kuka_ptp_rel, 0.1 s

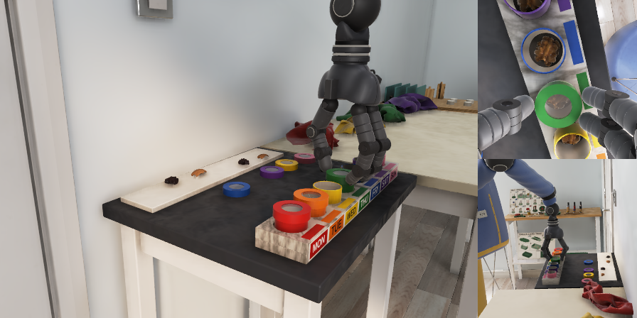R joints 116 17 -116 123 -62 11 11, 579 20 70, 0 0 -100, -100 -5 0, 50, tips 0 -37 177, 15 36 179, -15 35 178. Torso joints 567. Camera 122 525 274, 81 -51 -28, -53 -85 1

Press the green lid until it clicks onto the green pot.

PTP_REL {A1 0.31, A2 0.16, A3 0.24, A4 0.03, A5 -0.18, A6 0.42, A7 -0.06}
GRIP(41.9)
SET_thumb({thumb_x 0.0, thumb_y 6.0, thumb_z 0.0})
SET_index({index_x 0.0, index_y -7.6, index_z 0.0})
SET_middle({middle_x 0.0, middle_y -6.0, middle_z 0.1})
